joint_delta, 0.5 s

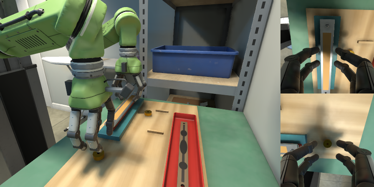R joints 8 -30 73 58 135 127 -143, 441 -249 72, -1 1 -100, -1 -100 -1, 41, tips 19 -29 147, 18 29 147, -18 29 147, -18 -29 147. L joints -27 -3 39 73 126 140 -31, 453 3 73, 0 0 -100, 100 -8 0, 35, tips 18 25 146, 18 -26 146, -18 -25 146, -18 25 146. Torso joints 808. Base. Camera 598 -518 297, -18 91 -37, 98 19 -1

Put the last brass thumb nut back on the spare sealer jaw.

R500506485500510484509501t500500500i500500500m500500500r500500500 L504612419485474533878506t500503500i500497500m500497500r500503500 B500500500
